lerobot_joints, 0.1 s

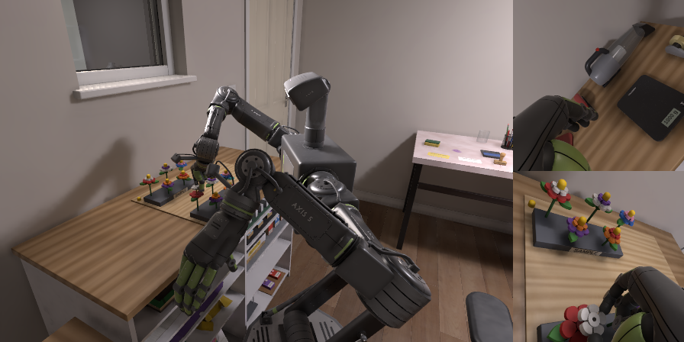R joints 125 22 -117 116 99 -101 154, 404 -151 123, 0 -1 -100, 32 -95 1, 12, tips 17 28 106, 17 66 107, 6 44 66, -10 42 59, -21 41 54. L joints 83 93 -44 124 76 -107 62, 336 456 236, 0 0 -100, -77 -64 0, 96, tips 15 12 123, 21 -106 124, 4 -106 125, -13 -107 122, -28 -104 102. Torso joints 363. Base. Camera 297 882 637, -10 -91 -40, -99 10 1
{"right_j1.pos": 124.6, "right_j2.pos": 22.4, "right_j3.pos": -116.9, "right_j4.pos": 115.7, "right_j5.pos": 98.5, "right_j6.pos": -100.5, "right_j7.pos": 153.7, "right_grip.pos": 12, "right_thumb_x.pos": 17.3, "right_thumb_y.pos": 27.9, "right_thumb_z.pos": 106.4, "right_index_x.pos": 17.4, "right_index_y.pos": 65.6, "right_index_z.pos": 107.5, "right_middle_x.pos": 6.2, "right_middle_y.pos": 44.0, "right_middle_z.pos": 66.4, "right_ring_x.pos": -10.4, "right_ring_y.pos": 41.9, "right_ring_z.pos": 58.8, "right_little_x.pos": -21.5, "right_little_y.pos": 40.8, "right_little_z.pos": 53.6, "left_j1.pos": 82.9, "left_j2.pos": 93.1, "left_j3.pos": -44.4, "left_j4.pos": 124.3, "left_j5.pos": 76.1, "left_j6.pos": -107.4, "left_j7.pos": 61.7, "left_grip.pos": 100, "left_thumb_x.pos": 15.0, "left_thumb_y.pos": 12.0, "left_thumb_z.pos": 123.1, "left_index_x.pos": 21.1, "left_index_y.pos": -105.6, "left_index_z.pos": 124.2, "left_middle_x.pos": 4.0, "left_middle_y.pos": -106.2, "left_middle_z.pos": 125.3, "left_ring_x.pos": -12.6, "left_ring_y.pos": -106.9, "left_ring_z.pos": 121.5, "left_little_x.pos": -28.2, "left_little_y.pos": -104.4, "left_little_z.pos": 102.2, "t1.pos": 362.8, "forward.pos": 0.0, "left.pos": 0.0, "turn_left.pos": 0.0}

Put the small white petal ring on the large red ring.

{"right_j1.pos": 124.7, "right_j2.pos": 23.0, "right_j3.pos": -117.0, "right_j4.pos": 116.8, "right_j5.pos": 97.8, "right_j6.pos": -100.0, "right_j7.pos": 154.8, "right_grip.pos": 10, "right_thumb_x.pos": 17.2, "right_thumb_y.pos": 28.8, "right_thumb_z.pos": 105.7, "right_index_x.pos": 17.7, "right_index_y.pos": 61.9, "right_index_z.pos": 106.3, "right_middle_x.pos": 6.2, "right_middle_y.pos": 43.7, "right_middle_z.pos": 66.6, "right_ring_x.pos": -10.5, "right_ring_y.pos": 42.0, "right_ring_z.pos": 58.6, "right_little_x.pos": -21.0, "right_little_y.pos": 40.8, "right_little_z.pos": 53.8, "left_j1.pos": 82.9, "left_j2.pos": 93.0, "left_j3.pos": -44.4, "left_j4.pos": 124.3, "left_j5.pos": 76.1, "left_j6.pos": -107.4, "left_j7.pos": 61.8, "left_grip.pos": 100, "left_thumb_x.pos": 15.0, "left_thumb_y.pos": 12.0, "left_thumb_z.pos": 123.1, "left_index_x.pos": 21.1, "left_index_y.pos": -105.6, "left_index_z.pos": 124.2, "left_middle_x.pos": 4.0, "left_middle_y.pos": -106.2, "left_middle_z.pos": 125.3, "left_ring_x.pos": -12.6, "left_ring_y.pos": -106.9, "left_ring_z.pos": 121.5, "left_little_x.pos": -28.2, "left_little_y.pos": -104.3, "left_little_z.pos": 102.2, "t1.pos": 362.8, "forward.pos": 0.1, "left.pos": -0.1, "turn_left.pos": 0.0}
